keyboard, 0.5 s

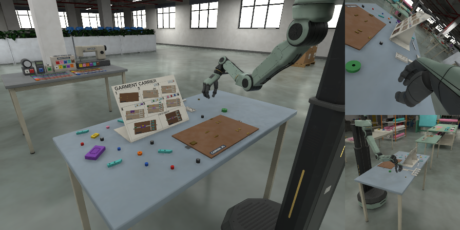R 286 469 1457, 3 100 1, -91 3 -41, 29, tips 19 32 148, 31 80 149, 8 81 150, -13 48 80. Base. Camera 1387, 0 40 92, 100 0 0

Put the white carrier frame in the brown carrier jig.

> a2 s1 B 66 6 10.0
